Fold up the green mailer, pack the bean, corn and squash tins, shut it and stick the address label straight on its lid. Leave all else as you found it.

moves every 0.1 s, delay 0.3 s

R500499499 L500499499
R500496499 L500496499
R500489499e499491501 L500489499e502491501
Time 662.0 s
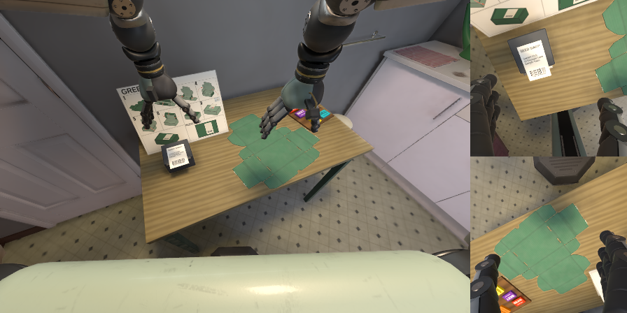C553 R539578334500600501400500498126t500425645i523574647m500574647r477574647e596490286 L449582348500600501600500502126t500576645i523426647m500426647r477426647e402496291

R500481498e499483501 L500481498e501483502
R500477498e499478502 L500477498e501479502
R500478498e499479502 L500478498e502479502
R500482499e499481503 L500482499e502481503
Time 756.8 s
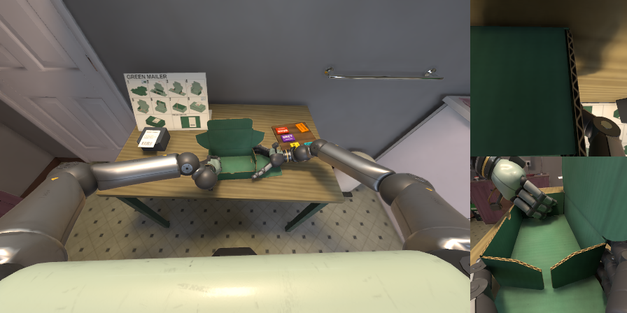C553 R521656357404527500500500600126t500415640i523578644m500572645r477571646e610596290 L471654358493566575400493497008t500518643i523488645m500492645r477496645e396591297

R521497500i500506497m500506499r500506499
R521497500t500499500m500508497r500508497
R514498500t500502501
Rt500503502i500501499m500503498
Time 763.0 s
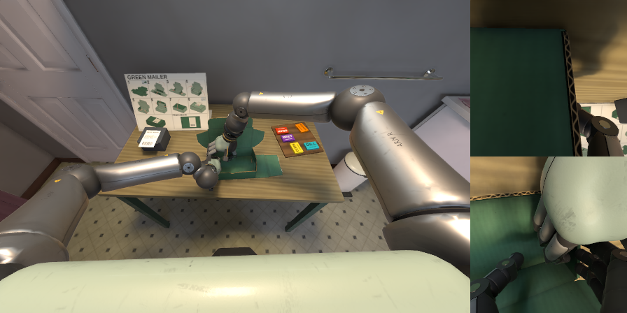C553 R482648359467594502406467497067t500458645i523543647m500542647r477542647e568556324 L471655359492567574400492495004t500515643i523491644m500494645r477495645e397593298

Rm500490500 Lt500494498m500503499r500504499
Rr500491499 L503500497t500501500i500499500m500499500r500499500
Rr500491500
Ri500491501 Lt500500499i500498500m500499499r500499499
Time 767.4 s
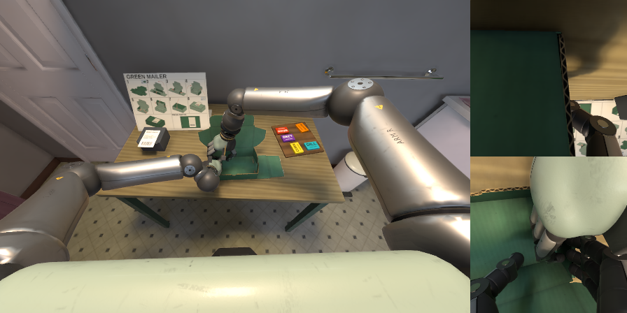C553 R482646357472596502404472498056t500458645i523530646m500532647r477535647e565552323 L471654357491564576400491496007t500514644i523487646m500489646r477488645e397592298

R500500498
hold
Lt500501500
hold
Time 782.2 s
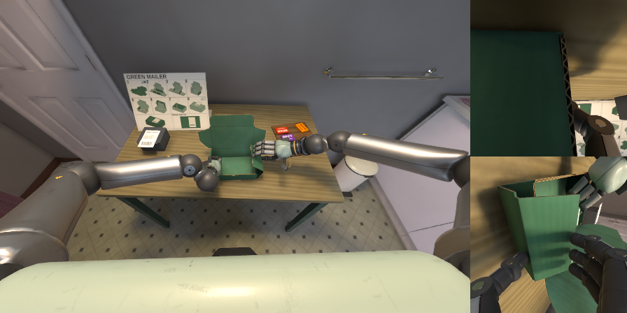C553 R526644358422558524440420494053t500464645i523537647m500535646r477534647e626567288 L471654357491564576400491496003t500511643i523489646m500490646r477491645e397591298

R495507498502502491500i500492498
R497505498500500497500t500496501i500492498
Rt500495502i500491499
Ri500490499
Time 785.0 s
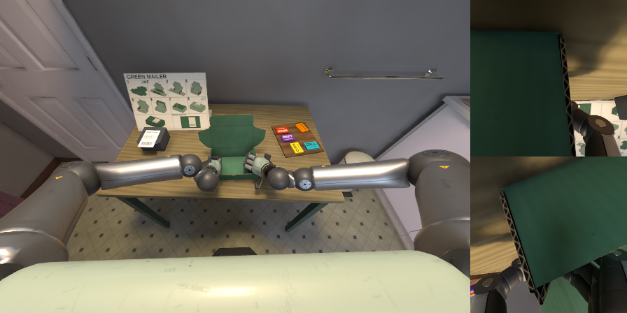C553 R523654358477561576406466498023t500479643i523527646m500520646r477516645e615578296 L471654357491564576400491496003t500511643i523489646m500490646r477492645e397591298

Rt500513495i500495499m500490497r500495498
R498499499500500498500t500513495i500495499m500490497r500494498
R498499499501500496500t500514495m500490497
R498499499501500496500t500515495m500490497r500494498
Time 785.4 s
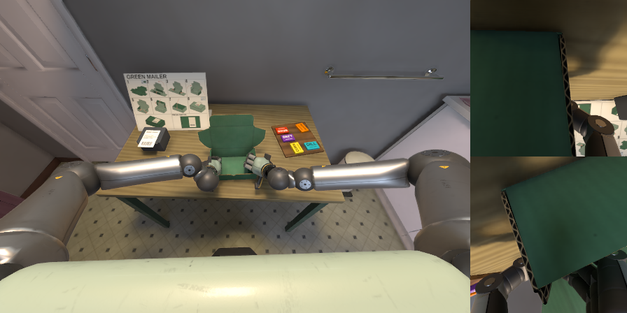C553 R523654358477561576406467498019t500481643i523523646m500518646r477513645e615578296 L471654357491564576400491495003t500512643i523489646m500490646r477492645e397591298

R498500499500500495500t500516494i500496499m500489496r500494498
R498500499500500494500t500516494i500495499r500493498
R498501498500499492500t500517493m500488496
R498502499500499490500t500518493i500494499r500493498
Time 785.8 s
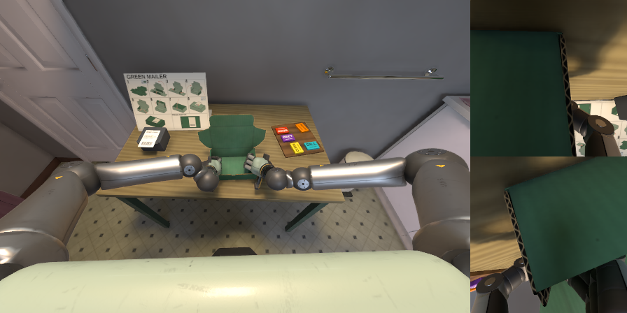C553 R523654358480561576404472498017t500482643i523522646m500517646r477512645e614579297 L471654357491564576400491496003t500512643i523489646m500491646r477492645e397591298

R497502499500500490500i500493499m500487496r500493498
R497503498501500489500t500519492r500493498
R497504499501500489500t500520491m500487496
R497504499500500489500t500521490i500494498r500493497
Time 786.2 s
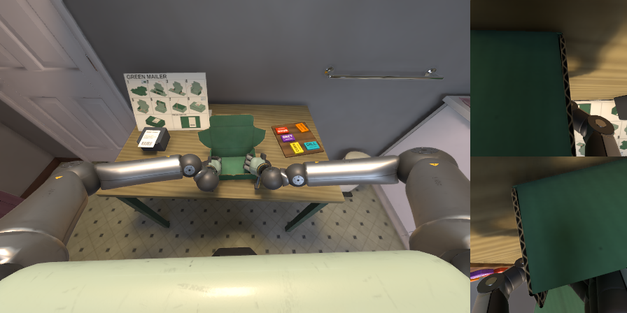C553 R523654358488563576401484498015t500483643i523522645m500516646r477511645e611580299 L471654357491564576400491495003t500512643i523489646m500491646r477492645e397591298

R497505499500500489500 Lm500514494r500508497
R497505499500499489500t500522489i500494498m500488495r500493497
R497504498500499492500
Rt500523489
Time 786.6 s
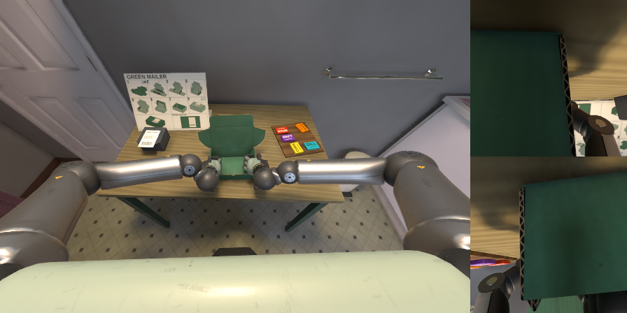C553 R523655358498564577400500498012t500484643i523519645m500513645r477508644e607585300 L471654357491564576400491495003t500512643i523489646m500491646r477492645e397591298

hold
hold
hold
L501499499t500484492i500508497m500509496r500505498
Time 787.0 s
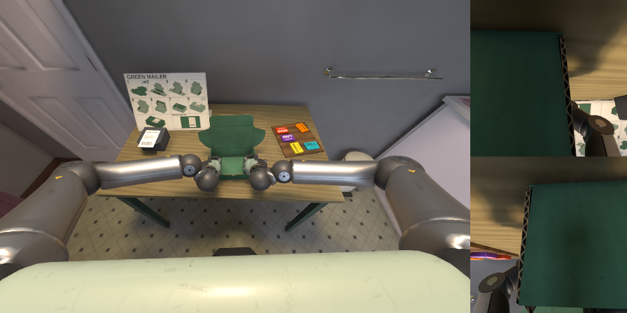C553 R523655358504563577400508498010t500485643i523518644m500512645r477507644e604589300 L471654357491564576400491495003t500512643i523489646m500490646r477492645e397591298

L501498499t500496498i500502499m500502499r500501499
Lt500501500i500499500m500499500r500499500
L501497499
Lt500500499i500499500m500499500r500499500
L500496500500501499500t500500499i500499500m500499500r500498500
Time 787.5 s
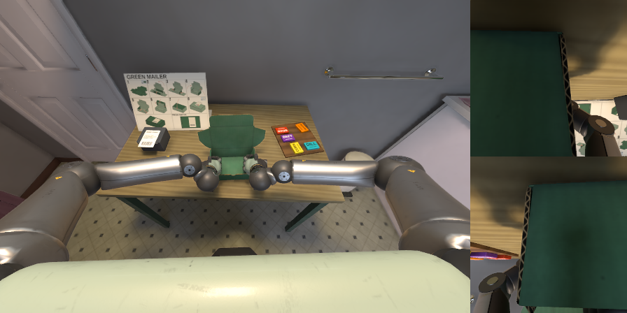C553 R523655358504563577400508498009t500485643i523518644m500512645r477507644e604589300 L471654357491564576400491496006t500513644i523488646m500490646r477491645e397592298

L499490501499506495500t500502499i500496500m500497500r500496500
Rt500522489m500488496r500494498 L498484500497511491500t500506500i500492500m500491500r500491501
R497503498499500499500 L496477500495513489500t500511500i500487500m500488501r500487502
L497473500494513489500t500516499i500484499m500486500r500485501
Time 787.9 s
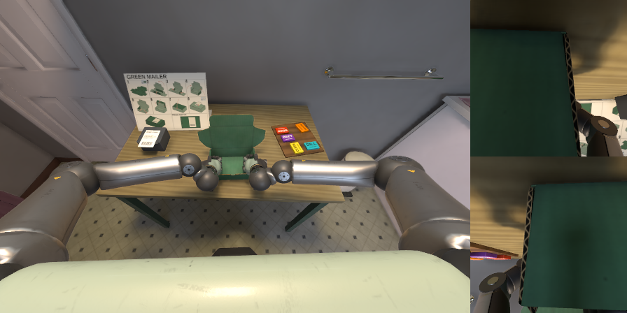C553 R523655358504563577400508498009t500486643i523518644m500512645r477507644e604589300 L471653357496565576400494499011t500517644i523485646m500488646r477489645e394586300

Rt500520489i500495499m500487495r500492497 L501469500490513490500t500519500i500482499m500486501r500485501e476468489
L506469498483512493500t500516500i500488500m500486500r500486500e492469500
R500503499t500522489i500493499m500485494r500490496 L517471496475509498500i500491500m500487500r500487500e515469520
L529475496470505501500i500495501m500489500r500489500e539468536
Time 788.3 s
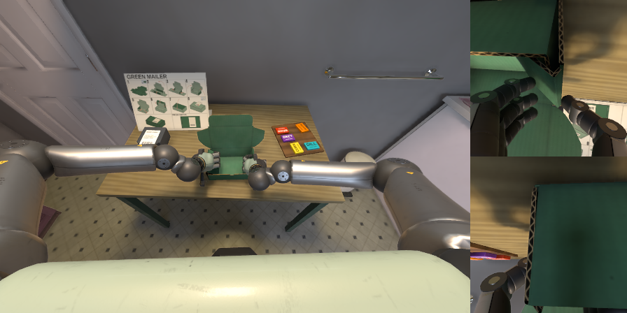C553 R523655358504564577400509498008t500487642i523518644m500513645r477508644e604591299 L471643357518570570402509516034t500528644i523472646m500476646r477476646e384571298

L546481502471497499500m500493500
L560487508475489497500
L568496508480487497500
L567504506484490497500
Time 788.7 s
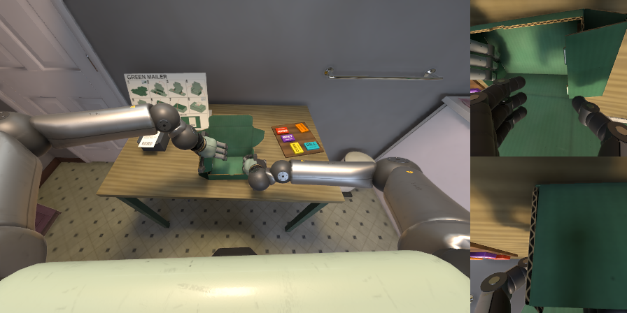C553 R522655358504564577400509498007t500487642i523517645m500512645r477508644e604590300 L481632355527588538404520522061t500541645i523461646m500462647r477462647e389557305

L548515502489494498500
L528524500493498499500
L510524500494500499500e518511502
L501518500494500499500
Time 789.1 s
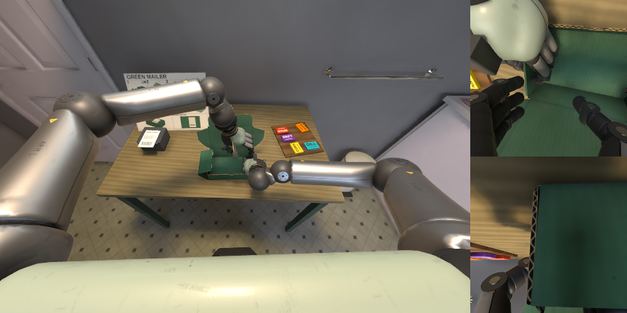C553 R522655358504564577400509498007t500488642i523517645m500512645r477508644e603591299 L508632358527595516404528499064t500542645i523460647m500460647r477460647e418556318

L498510500
L499503499499500500500
hold
hold
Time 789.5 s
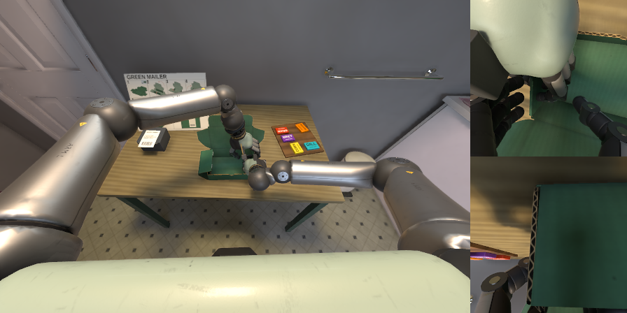C553 R522655358504564577400509498007t500488643i523517645m500512645r477508644e603590299 L513642358528596507404528496064t500542645i523460647m500460647r477460647e429560320

L496501500500501500500
L493503500499502500500
L494508500498501500500
L496513499497500500500
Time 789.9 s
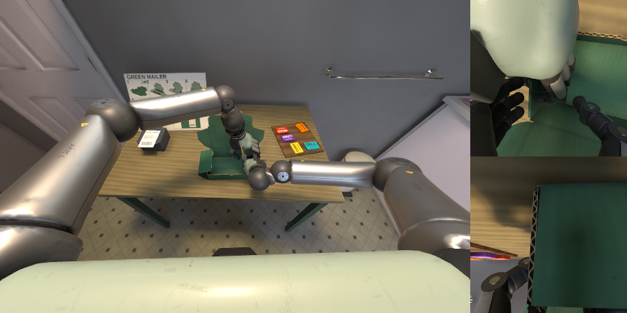C553 R522655358504564577400509498007t500488642i523517645m500512645r477508644e603590299 L513642358527596507404528496064t500542645i523460647m500460647r477460647e429561320

L497513499
L496512499
L495515498
L494518498
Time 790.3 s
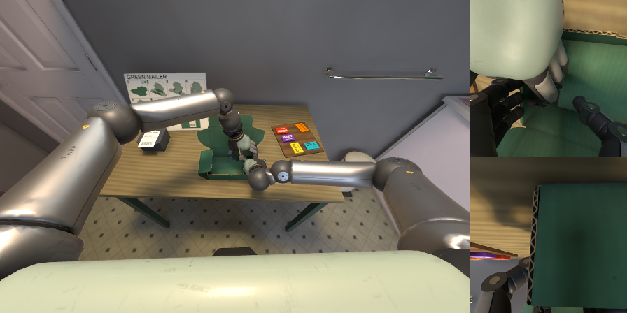C553 R522655358504564577400509498007t500488642i523516645m500512645r477508644e603590299 L511645358528596503404528496064t500542645i523459647m500459647r477459646e429563320

Rt500520489i500498499m500486494r500488495 L494520498i500503500m500502500r500502501
L494521498
Li500506501m500505501r500505501
Li500508502m500507502r500506502
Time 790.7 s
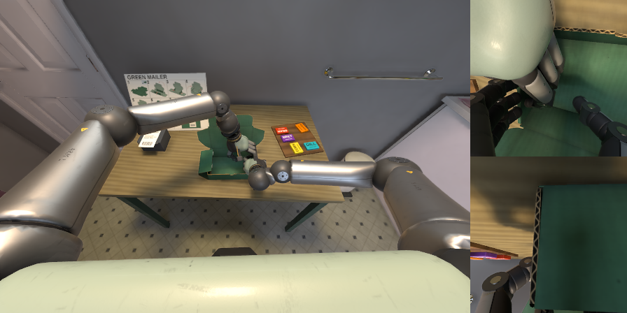C553 R523656359504563577400509498004t500489642i523513645m500511645r477509645e603590300 L510647359531595504405531497068t500542645i523456646m500456646r477457646e426565320

L496519498i500509502m500508502r500507502
Li500510501m500509502r500508502
Li500511501m500509502r500509502
Rt500515493i500499500m500490496r500490496 Li500512501m500510502r500509502
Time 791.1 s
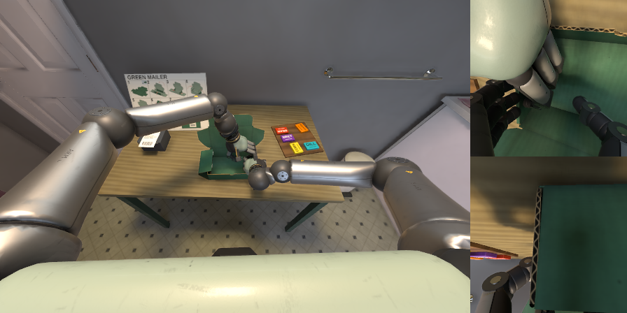C553 R523656359504563577400510498004t500489642i523514644m500511645r477509645e603590301 L510647359533594504406533497069t500542645i523454646m500455646r477455646e425566320

Rt500505498i500499500m500496499r500497499 Li500512501m500510501r500510501
Rt500499500i500501500m500501500r500501500 L495520498i500512501m500511501r500510501
Li500512501r500510501
Ri500502500 Li500512501m500511501r500511501
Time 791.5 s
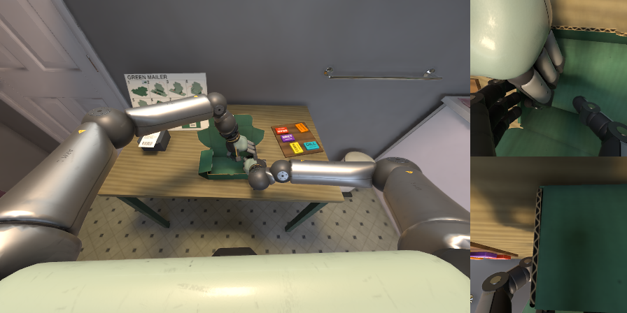C553 R523656359504563577400510498005t500489642i523514645m500511646r477509645e603591301 L510647360534594504406534497067t500542645i523457646m500457647r477457647e424566320

Rt500500499m500501500r500501500
Ri500502500 Li500512500m500511500
Ri500502500r500501500 Lr500511500
Li500512500m500511500
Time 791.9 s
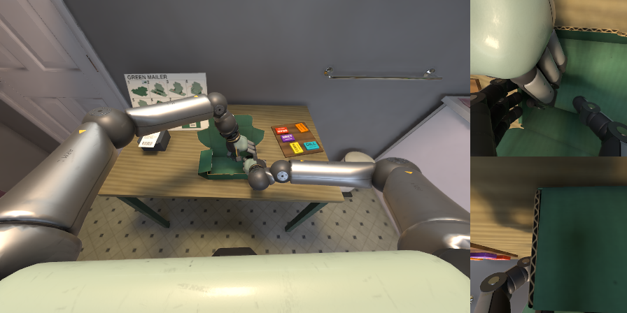C553 R522656359504564577400509498008t500486643i523515645m500512646r477511645e603591300 L511647360534594504406534497066t500542645i523458647m500458647r477458647e425566320

R500500500 Lr500511500
R500499500i500501500 L492521498
hold
R500499500 L492522498
L492523498
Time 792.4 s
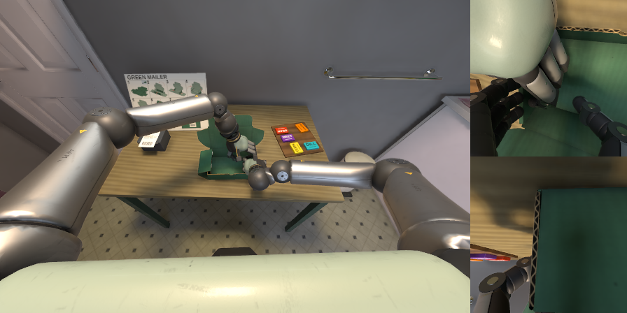C553 R522656359504564577400509498009t500486642i523517645m500513646r477512645e603591300 L511647360534594504406534497065t500542645i523459646m500459647r477459647e425566320

R500499501 L492524497
R500499501m500500499 L492525497
L492526497i500512501r500511500
Ri500499499 L491527497
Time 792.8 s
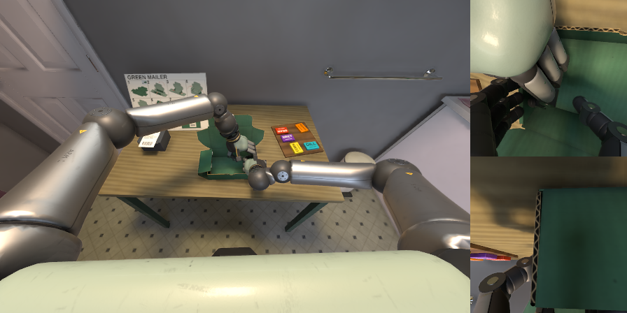C553 R523656359504564577400509498010t500486642i523517645m500513646r477512645e604591300 L511647360534594504406534498065t500542645i523459646m500459647r477459647e425566320

hold
L492527497m500511500
L492527497
Lr500511499
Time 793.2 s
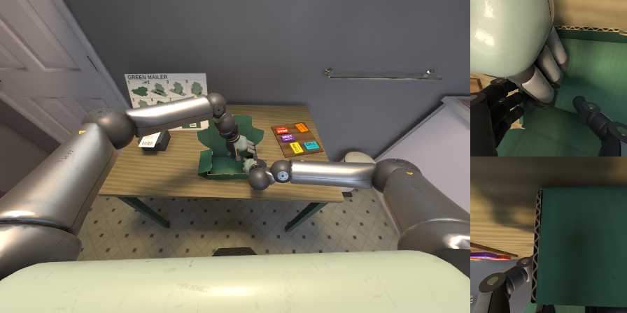C553 R523655359504564577400509498010t500486642i523517644m500514645r477512645e604591300 L511647360535593504407535498065t500542645i523459646m500459647r477459647e424566320

Ri500500501r500499499
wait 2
R500500500t500496501i500504501m500504501r500504500
Rt500490502i500511502m500511501r500512501
Rt500485503i500518502m500515501r500517501 Li500513502r500511500
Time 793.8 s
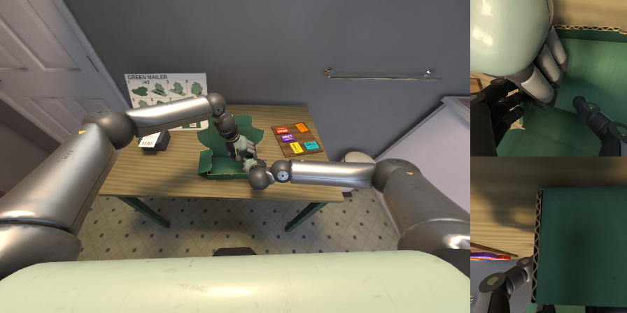C553 R523655359504564577400509498010t500486642i523517645m500514645r477512645e604591300 L511647360536593503407536498065t500542645i523459646m500459646r477459646e424566320

Rt500483502i500522501m500515501r500516501
Rt500483501i500523499m500513500r500514500
Rt500485501i500523498m500512500r500512501
Rt500485500i500522497m500512500r500512500
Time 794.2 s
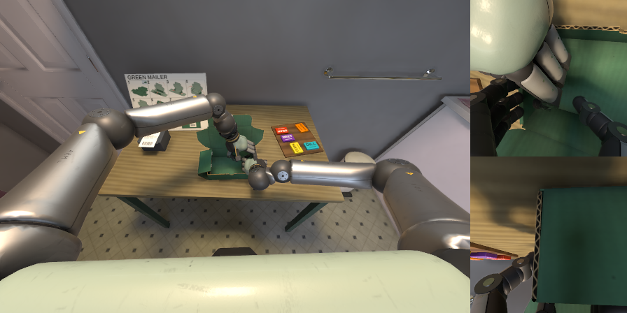C553 R523655359504564577400509498034t500475644i523532647m500527647r477527646e604591300 L511647360536593503407536497065t500542645i523459646m500459646r477459646e424566320

Rt500486500i500520497m500512500r500512500 Lr500512500
Rt500486500i500518497m500513500r500513500 Lm500512500
Rt500487500i500515498m500513500r500513500
Rt500487500i500513498m500513500r500513500 Li500514501
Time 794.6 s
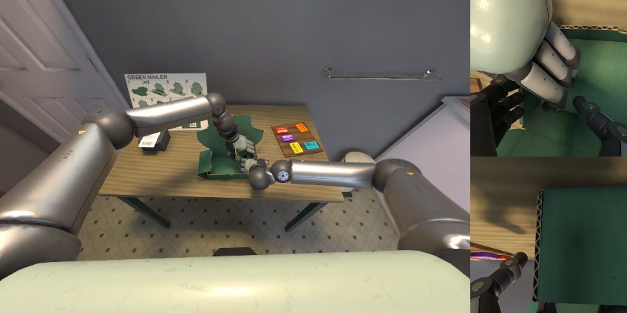C553 R523655359504564577400509498064t500459645i523557645m500540647r477540646e604591300 L510647360536593503407536497065t500542645i523459646m500459646r477459646e424566320

Rt500487500i500512499m500512500r500512500
Rt500486500i500511499m500512500r500512500
Ri500510499m500512500r500512500
Rt500489500i500507500m500511500r500511500 Li500514502m500511501r500511500
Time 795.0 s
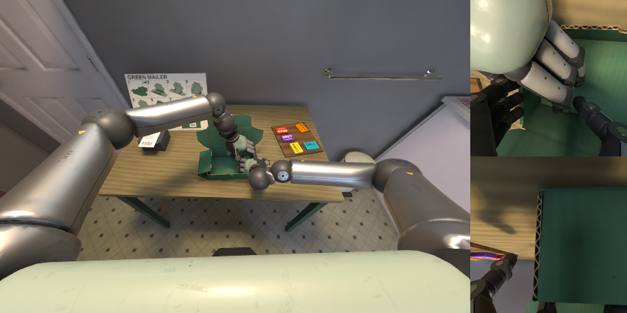C553 R523655359504564577400509498090t500446645i523572643m500554647r477554647e604591300 L510647360536593503407536497065t500542645i523459646m500459646r477460646e424566320

Rt500488500i500507498m500511499
Rt500487498i500507497m500510498r500511498
Rt500489497i500509494m500515494r500512496
Rt500487493i500510492m500519490r500514493
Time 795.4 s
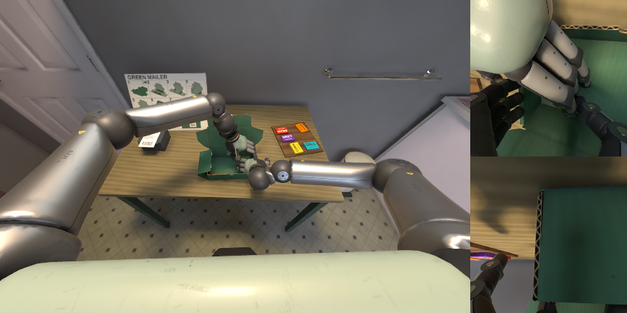C553 R523655359504564577400509498116t500434645i523585641m500568647r477568647e604591300 L510647360536593504407536497065t500542645i523459646m500459646r477460646e424566320

Rt500486492i500511490m500522487r500517490 Li500515501
Rt500485490i500512488m500523485r500521486 Lt500497501m500512500
Rt500485490i500514487m500528480r500524483
Rt500487490i500513488m500530476r500526481 Lt500494501m500513500
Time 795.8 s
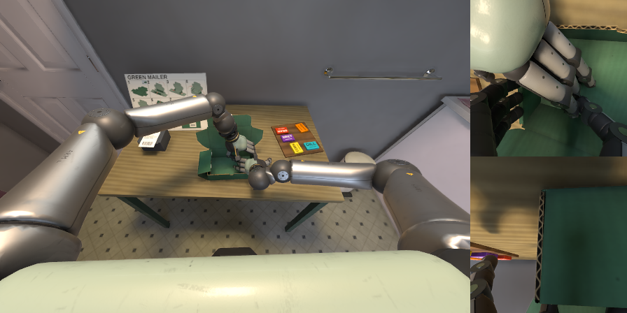C553 R523656359505564577400510499126t500418641i523596634m500579643r477579643e604592300 L510647360535594503406535497069t500545644i523458647m500459647r477459647e424566320

Rt500491493m500529476r500524481 Lt500492501i500516501
Ri500508491m500526476r500522482 Lt500489500i500517500r500513499
Ri500503496m500523474r500519483 Lt500487500
Ri500502497m500520477r500517483 Lt500485500m500514499r500514499
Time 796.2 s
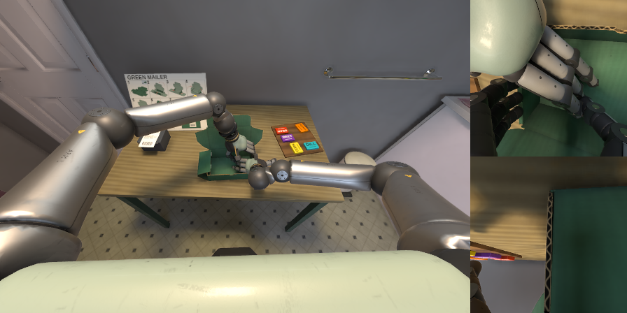C553 R525656360508564576401511501126t500405631i523608623m500593636r477592635e603593299 L509647360534594503406534496073t500549645i523458647m500458647r477458647e424566320

R490494496i500501497m500519477r500515483 Lt500483500
R490490494501493505500i500500499m500519477r500513485 Lt500481500i500518499m500514499
R490484491502490507500i500500499m500518477r500512485 Lt500480500r500514499
R489476485503487509500i500500498m500516478r500512484 Lt500480499
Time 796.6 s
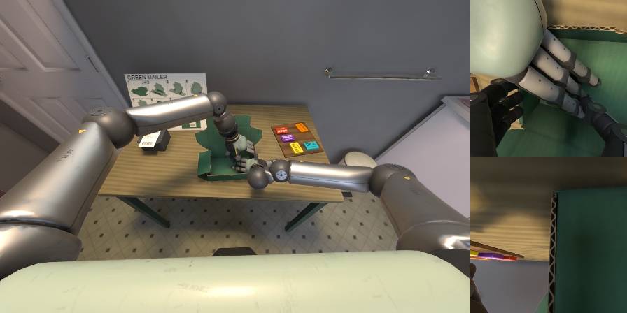C553 R525657360510564576401513502126t500402629i523610621m500599632r477600632e603595298 L509647360533594503406533495074t500551645i523458647m500459647r477459647e425566320

R487467477503484511500i500500497m500518477r500516479 Lt500482499
R498501500500501500500i500499500m500519477r500516481 L499499499500500500500t500487500m500513499
Ri500495503m500521476r500523473 Lt500496503m500513500
R493501504i500495503m500511483r500509485 Lt500493501m500508500
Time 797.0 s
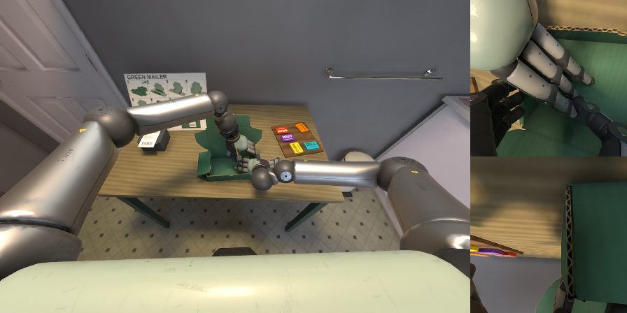C553 R527653357506561579401512498126t500401629i523606626m500587641r477588640e607586300 L510647358531595503405531493054t500533642i523461646m500461646r477460646e425565319

Rm500504491r500507486 Lt500492500i500506500m500503500r500504500
Ri500498499m500504490r500507486 Li500504500m500502500r500502500
Ri500500497m500506488r500507486 Li500502500m500499500r500499501
Rm500508485r500507486 Lt500492499i500501499m500497500r500497500
